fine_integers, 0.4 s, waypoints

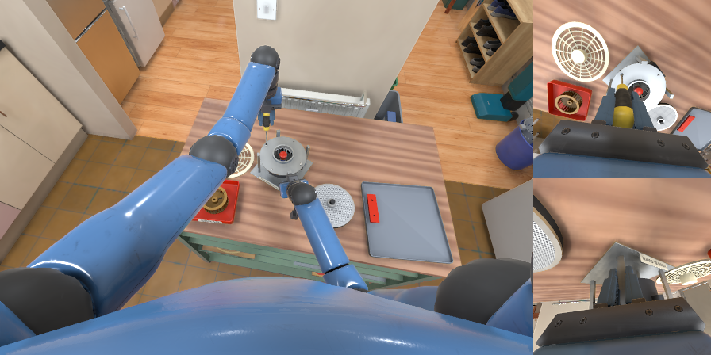R 525 -93 51, 59 10 -80, -16 99 0, 15. L 674 -11 243, -2 -1 -100, 1 -100 1, 27. Base. Head -1 61. Camera 96 -1 873, 49 -1 -87, -2 -100 0
52514,-9309,5144,-2028,24881,675,1470,67437,-1126,24262,31319,110,-257,2666,0,0,0,-189,10606

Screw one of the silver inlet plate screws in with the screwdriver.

52519,-9288,5148,-2045,24877,685,10,67459,-1068,24472,30424,7191,-208,34,14,-3,-1,-182,10601
